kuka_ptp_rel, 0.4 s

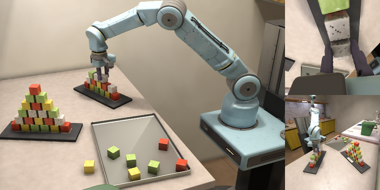R joints 19 42 -23 77 -4 76 -1, 569 -315 981, 0 0 -100, -90 -44 0, 30. Torso joints 490. Base. Camera 865 959 1543, -32 -83 -45, -93 36 0

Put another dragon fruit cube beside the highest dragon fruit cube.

PTP_REL {A1 0.02, A2 0.12, A3 0.06, A4 0.20, A5 0.19, A6 -0.37, A7 0.08}
GRIP(45.9)
